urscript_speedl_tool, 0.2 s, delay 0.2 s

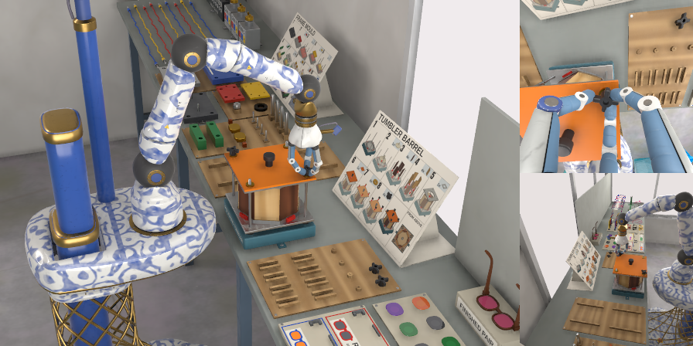R 127 1130 1829, 1 100 1, -30 1 -95, 20, tips 0 -27 145, 19 3 146, -1 8 143. Base. Camera 1349, 0 53 85, 100 0 0

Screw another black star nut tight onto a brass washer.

speedl(in_tool([-0.003, -0.012, 0.000, 0.00, 0.02, 1.17]), a=5)
rq_move(246)
set_thumb([0.003, 0.005, -0.003])
set_index([-0.005, 0.005, -0.003])
set_middle([-0.002, -0.005, 0.000])
set_base([0.000, 0.000, 0.00])
